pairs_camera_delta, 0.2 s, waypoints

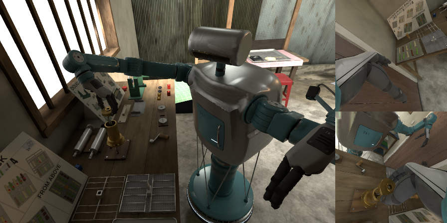R -250 -9 757, 4 82 58, 84 28 -46, 52, tips 15 13 124, 21 80 126, 4 80 125. L 247 146 360, 6 83 56, 88 -31 36, 96, tips 15 12 123, 21 -106 124, 4 -106 125. Base. Camera 642, -6 -83 -56

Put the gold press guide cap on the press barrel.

R: position x=-2 y=+9 z=-2 rotation rx=+0.1 ry=-0.2 rz=+0.2 grip=-15 thumb thumb_x=+1 thumb_y=+17 thumb_z=-2 index index_x=+0 index_y=-11 index_z=-1 middle middle_x=+0 middle_y=-5 middle_z=-1 | L: position x=+0 y=+0 z=+0 rotation rx=+0.0 ry=+0.0 rz=+0.1 | base forward=+1 left=+1 turn_left=+0.0
